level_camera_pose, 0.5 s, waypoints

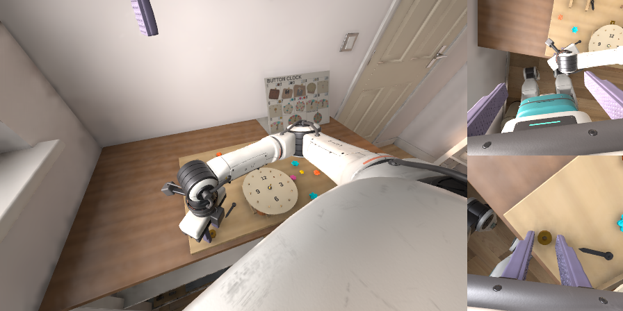R -68 499 180, 0 100 0, 44 0 90, 36. L -139 10 152, 0 100 0, 80 0 60, 128. Base. Camera 540, 0 70 72, 100 0 0
R483625295500600500544500590036 L465502288500600500580500560128 B500500500

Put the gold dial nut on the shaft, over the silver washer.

R483627295500600500542500591036
